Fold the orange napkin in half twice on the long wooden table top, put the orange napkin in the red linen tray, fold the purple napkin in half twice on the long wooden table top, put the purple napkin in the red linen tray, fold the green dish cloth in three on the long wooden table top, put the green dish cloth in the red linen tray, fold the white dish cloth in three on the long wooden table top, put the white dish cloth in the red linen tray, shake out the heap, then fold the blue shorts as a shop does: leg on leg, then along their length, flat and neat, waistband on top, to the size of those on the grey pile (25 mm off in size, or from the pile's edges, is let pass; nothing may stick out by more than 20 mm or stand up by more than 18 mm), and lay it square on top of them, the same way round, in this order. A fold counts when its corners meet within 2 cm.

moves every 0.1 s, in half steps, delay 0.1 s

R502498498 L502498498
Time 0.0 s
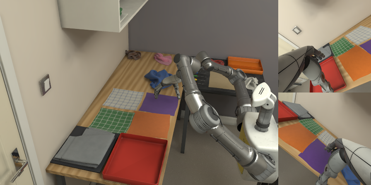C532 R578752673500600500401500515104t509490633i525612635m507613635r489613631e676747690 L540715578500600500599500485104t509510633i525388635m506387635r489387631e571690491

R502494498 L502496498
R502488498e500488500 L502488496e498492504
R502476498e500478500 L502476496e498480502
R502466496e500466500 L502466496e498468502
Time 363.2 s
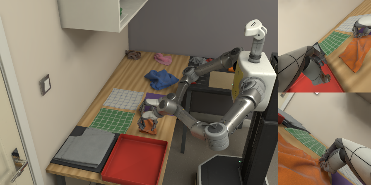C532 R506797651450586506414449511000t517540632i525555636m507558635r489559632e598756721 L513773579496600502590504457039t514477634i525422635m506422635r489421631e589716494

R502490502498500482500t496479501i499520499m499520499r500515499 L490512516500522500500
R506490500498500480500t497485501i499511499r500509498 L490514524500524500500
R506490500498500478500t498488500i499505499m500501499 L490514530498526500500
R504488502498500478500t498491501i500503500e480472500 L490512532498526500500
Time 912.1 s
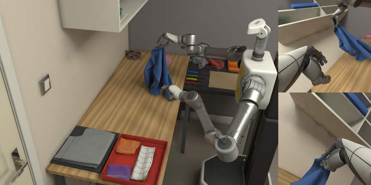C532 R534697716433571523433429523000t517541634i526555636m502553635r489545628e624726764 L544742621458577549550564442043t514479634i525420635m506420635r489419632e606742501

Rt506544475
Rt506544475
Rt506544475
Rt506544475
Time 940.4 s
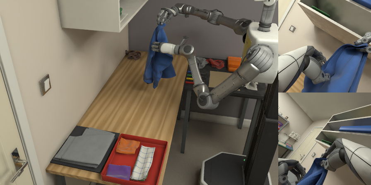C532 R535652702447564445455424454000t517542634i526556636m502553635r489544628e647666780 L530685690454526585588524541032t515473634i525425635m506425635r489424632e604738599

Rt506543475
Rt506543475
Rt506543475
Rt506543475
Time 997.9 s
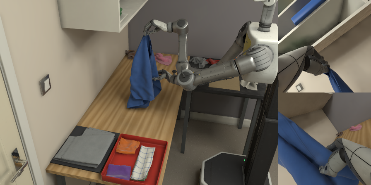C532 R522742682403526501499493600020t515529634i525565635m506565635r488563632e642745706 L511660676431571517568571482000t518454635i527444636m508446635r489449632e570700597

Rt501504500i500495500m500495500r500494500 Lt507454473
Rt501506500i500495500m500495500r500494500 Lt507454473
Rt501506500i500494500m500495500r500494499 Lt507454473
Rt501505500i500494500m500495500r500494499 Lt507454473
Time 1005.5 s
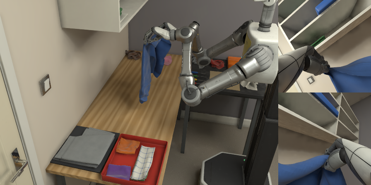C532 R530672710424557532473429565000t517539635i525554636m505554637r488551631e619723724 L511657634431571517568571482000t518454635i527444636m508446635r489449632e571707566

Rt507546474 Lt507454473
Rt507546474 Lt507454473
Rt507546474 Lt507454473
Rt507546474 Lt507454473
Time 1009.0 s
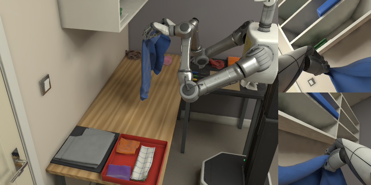C532 R527660711424557532473429565000t517539635i525554636m505554637r488551631e611717720 L508645635431571517568571482000t518454635i527444636m508446635r489449632e566697569

R474400506t507546474e442432476 L474398506t507454473
Rt507546474e478476484 Lt507454473
R536572492t507546474 L536572492t507454473
R582690482t507546474 L582688480t507454473e578666442
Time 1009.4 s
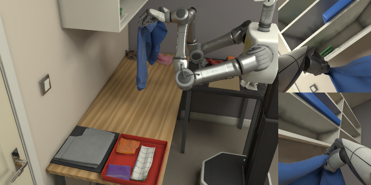C532 R525653711424557532473429565000t517539635i525554636m505554637r488551631e608714717 L506638636432571517569571482000t518454635i527444636m508446635r489449632e563691571

R580682482t507546474 L580682480t507454473e584656442
R542582488t507546474 L542582490t507454473
R478436504t507546474 L476436506t507454473
R420316520t507546474 L420314522t507454473e414340558
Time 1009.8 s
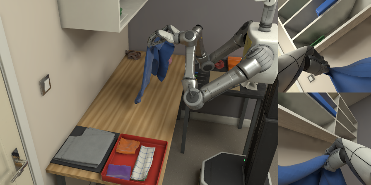C532 R533670709424556532474428564000t517539635i525554636m505554637r488551631e620728717 L514655633431570518568571483000t518454635i527444636m508446635r489449631e571706566

R424318520t507546474 L424318520t507454473e426342554
R470412508t507546474 L470412508t507454473e470424524
R536558492t507546474 L538558492500500502500t507454473e522558480
R590682478t507546474 L590680476t507454473e576664442
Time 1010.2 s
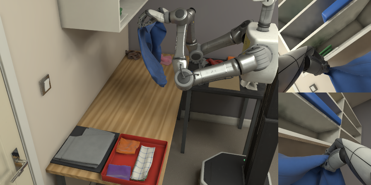C532 R524653711425558532473429565000t517539635i525554636m505554637r488551631e607714716 L505638636432571517569570482000t518454635i527444636m508446635r489449632e563690571

R586680480t507546474 L584680478t507454473e584660444
R542586490t507546474 L542586490t507454473e546574472
R472438506t507546474 L472438508t507454473e470448520
R416316520t507546474 L416316522t507454473e416344558
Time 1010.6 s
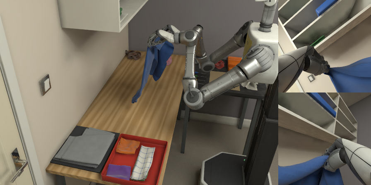C532 R533670709424556532474428564000t517539635i525554636m505554637r488551631e620728717 L514655633431570517568571482000t518454635i527444636m508446635r489449631e571706566

R424318518t507546474 L424318520t507454473e426342554
R472410508t507546474 L472408508t507454473
R532544494t507546475 L534542492t507454473
R576650482t507546475 L576648480t507454473
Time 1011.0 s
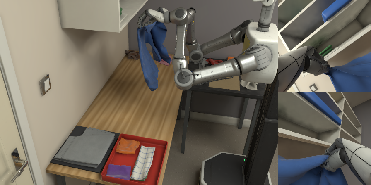C532 R524652711425558532473429565000t517540635i526554636m505554637r488551631e607713716 L505637636432571517569570482000t518454635i527444636m508446635r489449632e563690571

R562650484t507546474 L562650484t507454473e566634454
R516574496t507546474 L516574496t507454473e534560474
R488518504t507546474 L488520504t507454473e506510494
Rt507546474 Lt507454473e500502500
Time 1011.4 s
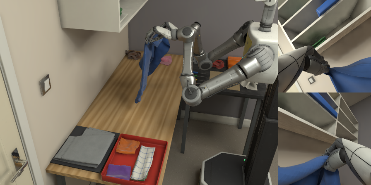C532 R530672709424557532474428564000t517540635i526554636m505554637r488551631e620728717 L512657634431570517568571482000t518454635i527444636m508446635r489449632e571706565

Rt507546474 Lt507454473
Rt507546474 Lt507454473
Rt507546474 Lt507454473
Rt507546474 Lt507454473
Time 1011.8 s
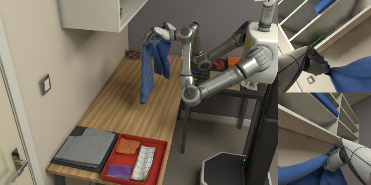C532 R530672710424557532473428565000t517540635i526554636m505554637r488551631e620728717 L511657634431571517568571482000t518454635i527444636m508446635r489449632e571706566

Rt507546474 Lt507454473
Rt507546474 Lt507454473
Rt507546474 Lt507454473
Rt507546474 Lt507454473
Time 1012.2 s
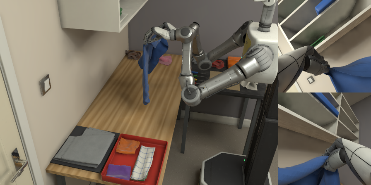C532 R530672710424557532473429565000t517540635i526554636m505554637r488551631e620728717 L511657634432571517569571482000t518454635i527444636m508446635r489449632e571706566

Rt507546474 Lt507454473
Rt507546474 Lt507454473
Rt507546474 Lt507454473
Rt507546474 Lt507454473
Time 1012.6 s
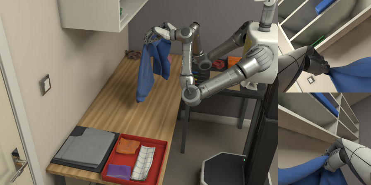C532 R530672710424557532473429565000t517540635i526554636m505554637r488551631e620728717 L511657634431571517568571482000t518454635i527444636m508446635r489449632e571706566

Rt507546474 Lt507454473
Rt507546474 Lt507454473
Rt507546474 Lt507454473
Rt507546474 Lt507454473
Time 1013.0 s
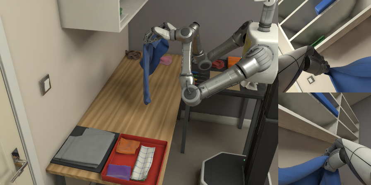C532 R530672710424557532473429565000t517540635i526554636m505554637r488551631e620728717 L511657634431571517568571482000t518454635i527444636m508446635r489449632e571706566

R512498498t507546474 L510498498t507454473
R522500496498502498500t507546474 L518500496t507454473
R532502492498504496500t507546474 L530504494t507454473
R540502488498504494500t507546474 L538508490t507454473
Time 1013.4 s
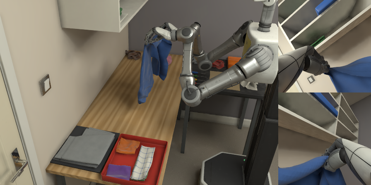C532 R533673709425558532473430566000t517540635i526554636m505554637r488551631e621729716 L514658634431571517568571482000t518454635i527444636m508446635r489449632e572708565

R548504488498506494500t507546474 L542510488t507454473
R550508488498506494500t507546474 L542512490t507454473
R548512488498508492500t507546474 L542516492t507454473
R544514488498508492500t507546474 L538518492t507454473
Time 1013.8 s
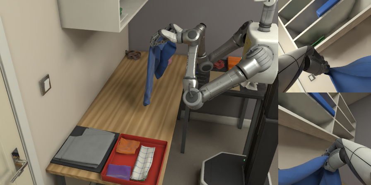C532 R543675706429562534473432568000t517540635i526554636m505554637r488551631e622731713 L522661631431570517568571482000t518454635i527444636m508446635r489449632e575712564

R538516490498506492500t507546474 L532520492t507454473e514518488
R534518492498506492500t507546474 L528522494t507454473e516518486
R528520494498508492500t507546474 L524522496t507454473e516518488
R524520494498508492500t507546474 L518524498t507454473
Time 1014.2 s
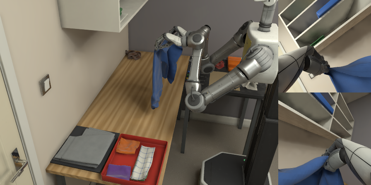C532 R550679704434566536472434570000t517540635i526554636m505554637r488551631e624733711 L528666630431571517568571482000t518454635i527444636m508446635r489449632e578716562

R518522494498506492500t507546474 L512524498t507454473
R512522496498506492500t507546474 L506524498500500498500t507454473
R508524500498506494500t507546474 L502528500t507454473
R504526500t507546474 L500532502500500498500t507454473
